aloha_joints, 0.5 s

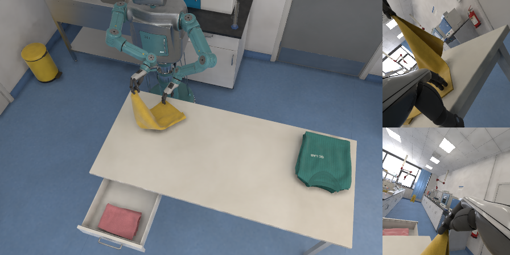R joints 105 -10 -106 76 27 -95 131, 614 74 1153, 71 6 -70, 62 -52 58, 0, tips 1 57 119, 19 31 117, 11 59 128. L joints 85 42 -142 123 161 62 -60, 392 167 825, 23 -8 -97, -92 31 -24, 80, tips 15 1 124, 21 -94 125, 4 -94 125. Torso joints 348. Base. Camera 1643 779 2678, -49 -17 -85, -29 96 -3
[1.488, 0.732, -2.476, 2.144, 2.816, 1.089, -1.040, 0.83, 0.015, 0.001, 0.124, 0.021, -0.094, 0.125, 0.004, -0.094, 0.125, 1.826, -0.171, -1.849, 1.328, 0.478, -1.658, 2.283, 0.00, 0.001, 0.057, 0.119, 0.019, 0.031, 0.117, 0.011, 0.059, 0.128, 0.348, 0.000, 0.000, 0.000]

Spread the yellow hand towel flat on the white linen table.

[1.444, 0.775, -2.435, 2.147, 2.782, 1.079, -1.084, 0.83, 0.015, 0.001, 0.124, 0.021, -0.094, 0.125, 0.004, -0.094, 0.125, 1.802, -0.166, -1.814, 1.366, 0.444, -1.708, 2.272, 0.00, 0.019, 0.081, 0.106, 0.018, 0.028, 0.114, 0.005, 0.039, 0.118, 0.348, 0.000, 0.000, 0.000]
